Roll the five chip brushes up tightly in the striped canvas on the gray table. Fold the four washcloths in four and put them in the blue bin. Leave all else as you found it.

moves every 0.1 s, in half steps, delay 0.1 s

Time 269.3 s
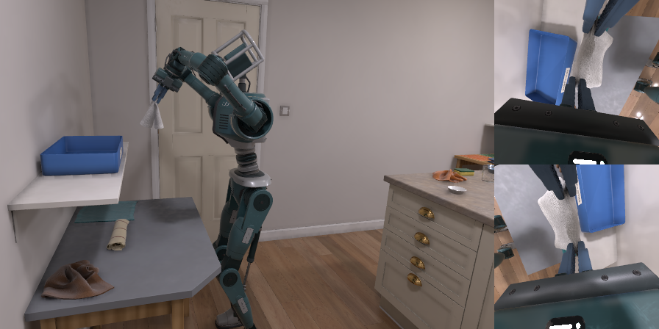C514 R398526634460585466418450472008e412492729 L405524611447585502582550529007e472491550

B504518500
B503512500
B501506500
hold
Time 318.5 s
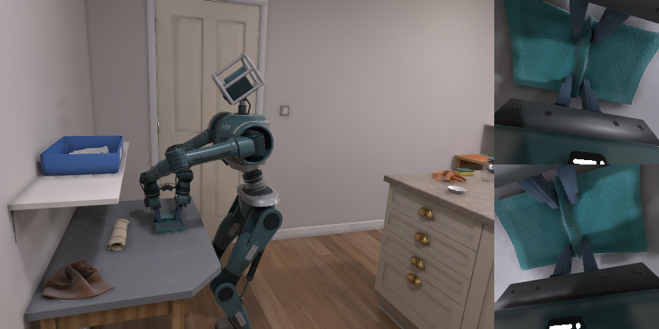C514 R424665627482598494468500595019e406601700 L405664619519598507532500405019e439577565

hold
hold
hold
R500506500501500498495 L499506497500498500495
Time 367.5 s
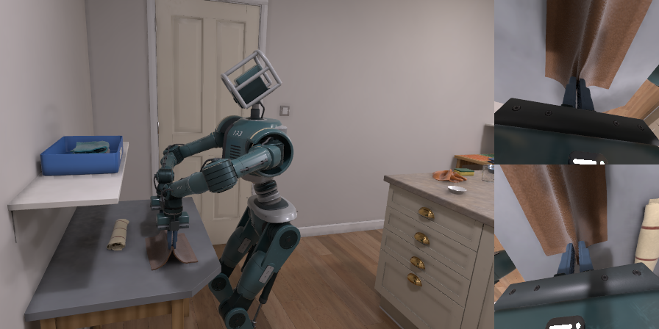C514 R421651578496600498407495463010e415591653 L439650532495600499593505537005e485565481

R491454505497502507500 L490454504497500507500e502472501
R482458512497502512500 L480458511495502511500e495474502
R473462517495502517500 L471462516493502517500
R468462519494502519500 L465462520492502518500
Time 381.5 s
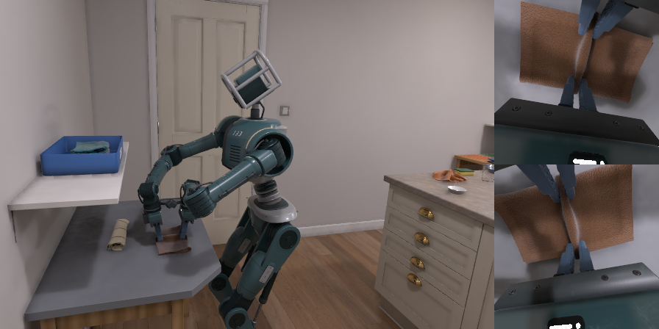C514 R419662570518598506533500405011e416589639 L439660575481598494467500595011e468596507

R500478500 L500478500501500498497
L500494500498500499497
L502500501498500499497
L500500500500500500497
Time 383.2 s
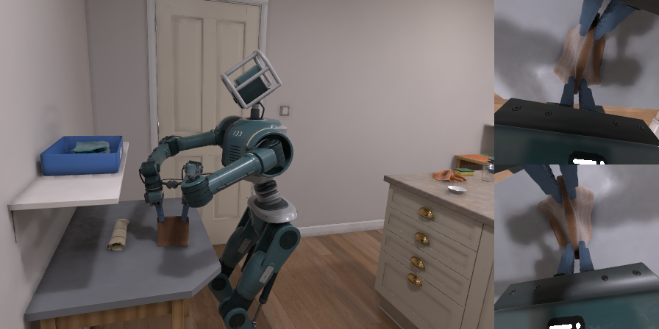C514 R420641572519598503516500401011e411578646 L442639574481598497484500599010e466584502

R506464516496530500500 L502462490496530500497e500464485
R505464515496532500500 L502462490497532501500e503462484
R506462516496532498500 L501464492497532501500
R507462514496532498500 L501464492496532500497
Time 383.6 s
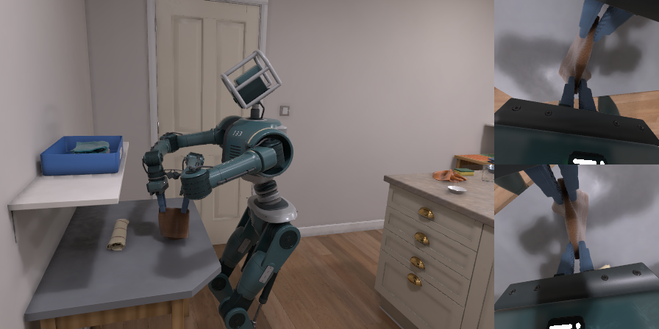C514 R422632575518598496494497400011e410575653 L442631572480598499506502600009e466577499

R505464513497532501500 L501464492496532500500
R505464515497532501500 L501464492496532500500
R505462515496532498500 L504464491496532500500
R505462515496530500500 L502460490496532500500
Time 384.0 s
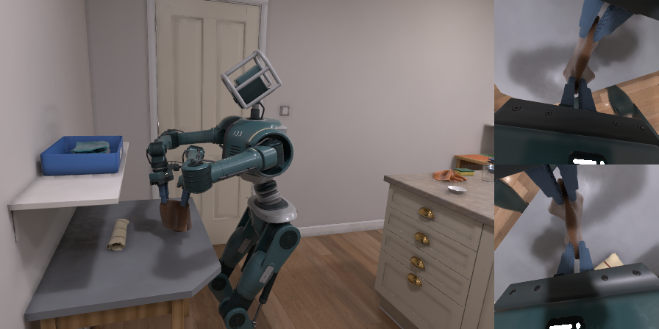C514 R423624578516598489470494405011e410573660 L443623570480598501529505595009e467571497

R502454510492530503500 L493454491492530503500
R498446506490530509500 L485446489488530508500
R495440507487528510500 L483440488486528512500
R498440506487528510500e502466527 L481440488486528512497
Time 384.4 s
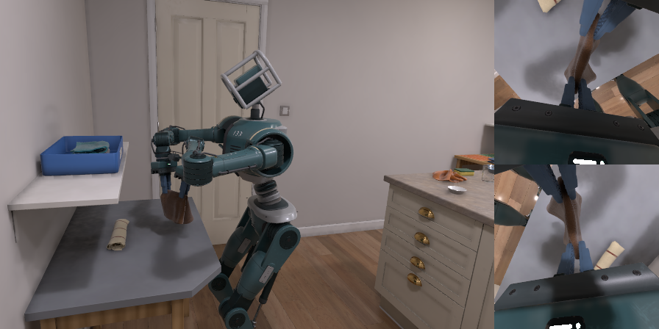C514 R423614581510598481450488414010e410569666 L441613568477597500550512586009e468564495

R496440505487528510500 L481440488486528512500
R495442507488528512500 L481440490487530510500e505456498
R495440507486528512497 L481438490487530510500
R495440507487528510497 L481440490486528512500
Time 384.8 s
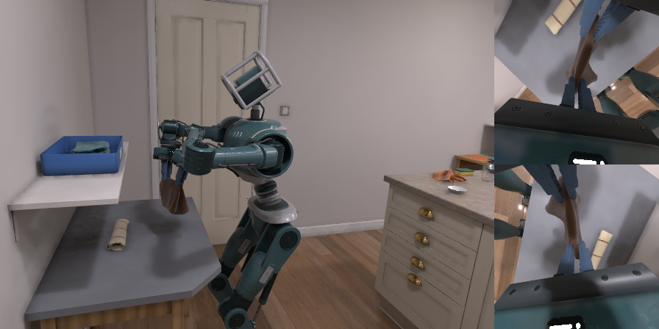C514 R422601582496596471435476428010e411562671 L437600566469595497566524572008e468555495

R495442507487528510497 L481442490486528512500
R493436506488528512497 L481436490486528512500
R487420501487526516500 L475422487486526518500
R481406498487522521497 L467406486486522522500
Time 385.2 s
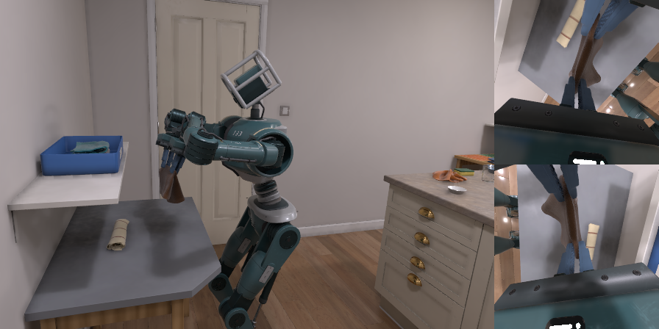C514 R421588583481591464424463446010e412555674 L433587564460592495576536554008e470548494

R476398496487520525500 L462396486487520525500
R476396496489520526500 L460394487487520525500
R476396496487520525500 L461394485486520527500e522456499
R474396495487520525497 L462398486486518527500
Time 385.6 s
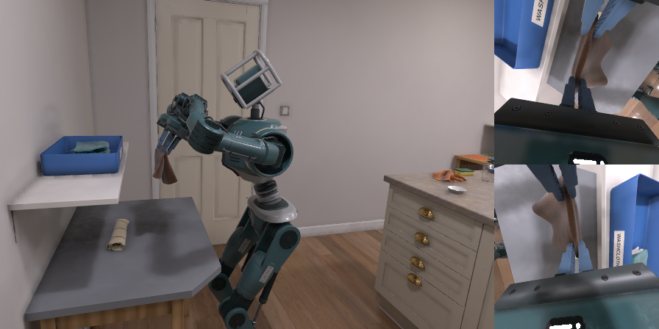C514 R416567582461583460424446463009e413544672 L426565561444583495576554537008e473539494

R471408492491514522500 L462408486488512523500
R465420490493508521500 L461420485491506520500
R462428488494504519500e511468494 L459428485494504519500
R462428488494504519500e511470494 L459428485494504519500
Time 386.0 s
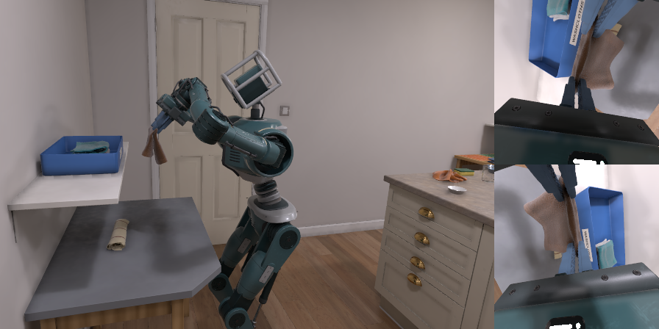C514 R410547580444572459431432475008e416534668 L417546559431572495569568525008e477532495

R463428489494504519500e510472491 L459428485492504518500
R462432488495504517500e508478491 L457432484493502517500
R449452483495502513500e505488489 L448452480496500514500
R436474477496500509500 L437474475498500510500
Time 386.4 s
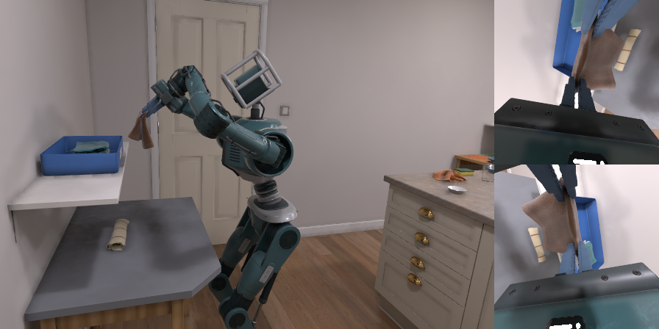C514 R402532578434562458440423480008e418528666 L409530556422562494561577519008e477528496

R430486475 L428488474498500506500
R428488476499500506500 L428490474498498506500
R430488477 L430488475
R430490475498500506500 L430490475499500506500
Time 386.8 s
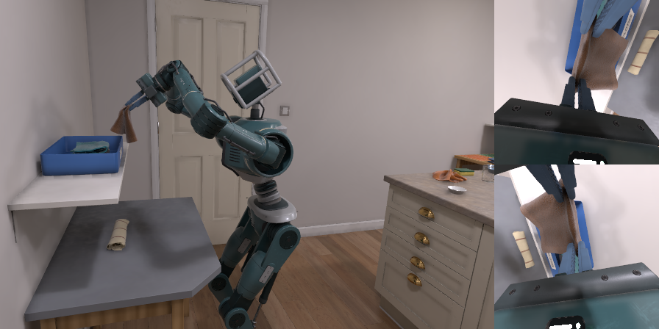C514 R388527573431558457443420482008e417529663 L395526551419558494557580518008e474529499

R428498474498500506500 L427500473
R424508474 L425510472498498504500e482508516
R422512473500500504500 L424514474498498504500
R422514473498500504500 L424514474498498506500
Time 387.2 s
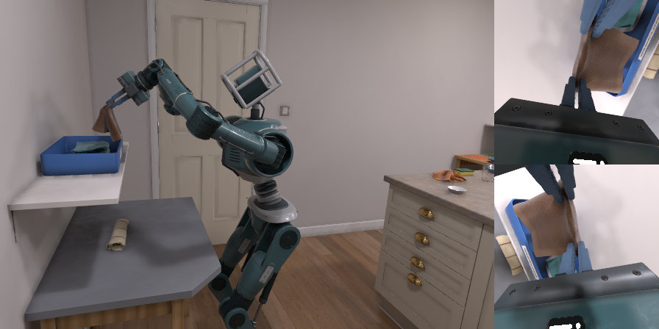C514 R373526567429556457445418483008e416531658 L380525545418556493555582517008e470530502

R424514474498500506500e495510472 L423516472
R426516475 L426518475500500504500
R435524479 L437526480501500503500
R447536482500500500500 L449536483500500500500
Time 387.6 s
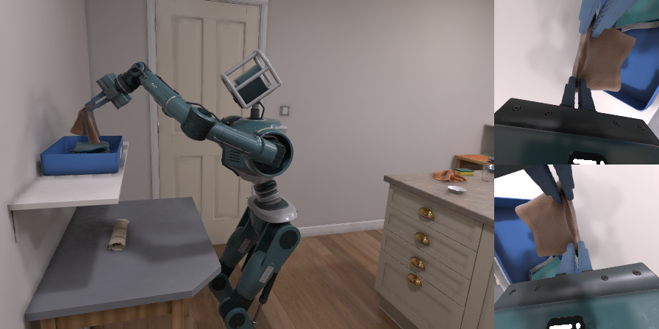C514 R358528562428554456447417483008e415533651 L365527540416554493553583517008e465533507

R452542484501500498500 L454542485501498498500
R456542486 L456542486501498498500
R457540484501498498500 L457540484501500498500
R459540485501500498500 L458540486501500498500
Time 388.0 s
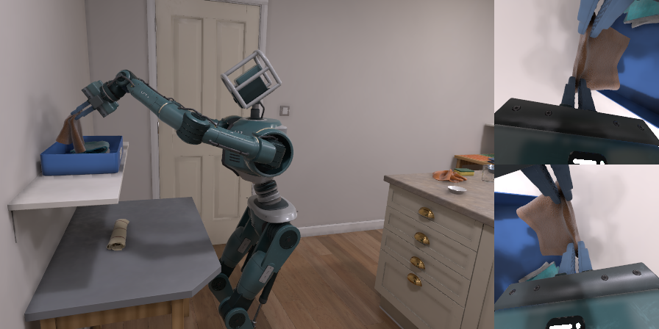C514 R347536559429555457446417483008e414537646 L354535537417556493554582518008e461537512

R464540487501500498500 L466542488501500498500
R472542490501500498500 L473544491
R475544492501500498500 L475542492501500498500
R477542492 L477540492
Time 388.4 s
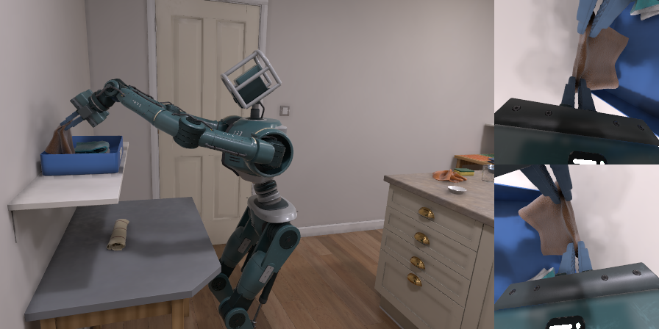C514 R340545556430557457445419482008e413541640 L347544534418557493555581518008e457541515

R484526496 L486526496
R496508498500500500500 L496510498
hold
hold
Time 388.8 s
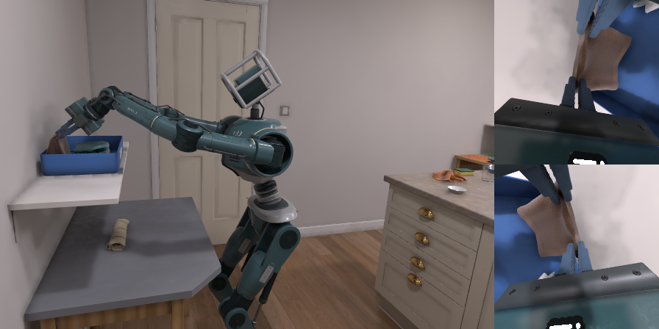C514 R337551555431558457444419482008e413544639 L344550533419558494556581518008e456544517

hold
hold
hold
R497498501
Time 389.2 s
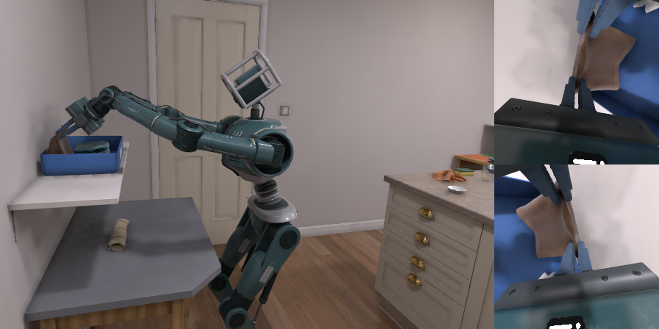C514 R337551555431558457444419482008e413544639 L344549533419558494556581518008e456544517

hold
hold
hold
hold
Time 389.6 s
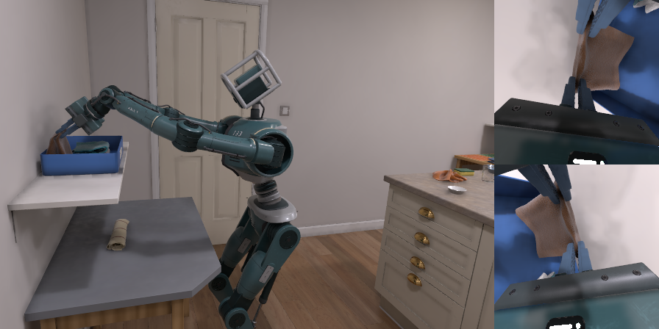C514 R337551555431558457444419482008e413544638 L344549533419558494556581518008e456544517

hold
hold
hold
hold
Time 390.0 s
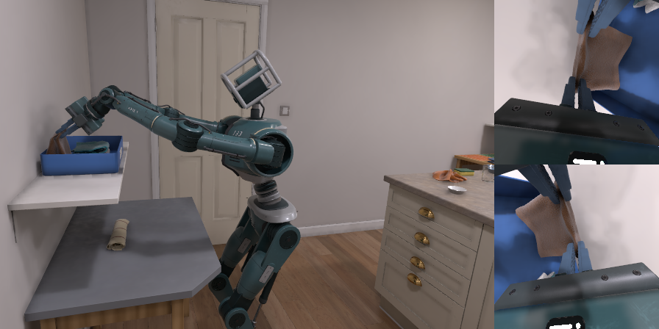C514 R337551555431558457444419482008e413544638 L344549533419558494556581518008e456544517

hold
hold
hold
R494504499498500504500 L494504499498500504500
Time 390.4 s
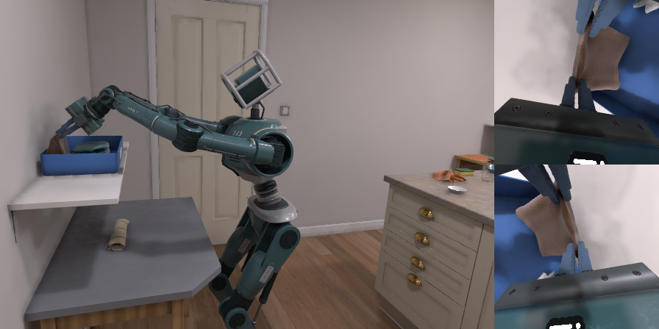C514 R337551555431558457444419482008e413544639 L344549533419558494556581518008e456544517

R488508497498500506500 L486508496498500506500
R486510496498500506500 L484510497498500506500
R486510496499500506500 L486510496498500506500
R495516502 L496518500
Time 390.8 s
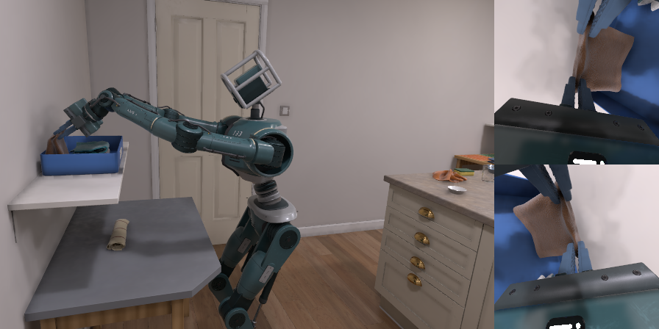C514 R335552555429555456446417483008e413545639 L342551532417555493554583517008e455545518

R505522504499500502500e495506517 L503522503e507508483
R512518507500500496500 L513516505502498496500
R520506509501500492500 L520506509503498493500
R523500508505498489500 L525502508504498491500
